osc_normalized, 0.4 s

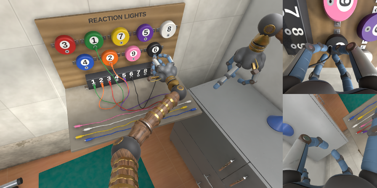R 574 -483 235, 0 0 -100, 99 17 0, 19, tips 0 -20 163, 146 0 158, 0 20 163, -146 0 158. L 917 -215 158, 100 -1 0, 0 71 71, 27, tips 0 23 178, 23 0 179, 0 -24 179, -24 0 178. Base. Camera 169 184 821, 60 -24 -77, -33 -94 4

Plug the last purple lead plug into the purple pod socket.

[0.000, 0.000, 0.000, 0.000, 0.000, 0.000, 0.80, 0.000, 0.000, 0.000, 0.000, 0.000, 0.000, 0.000, 0.000, 0.000, 0.000, 0.000, 0.000, -0.296, 0.003, 0.002, 0.013, 0.013, -0.121, 0.44, 0.000, 0.066, -0.001, 0.068, 0.000, 0.001, -0.001, -0.064, 0.001, -0.069, 0.001, 0.002, -0.002, 0.001, 0.000]
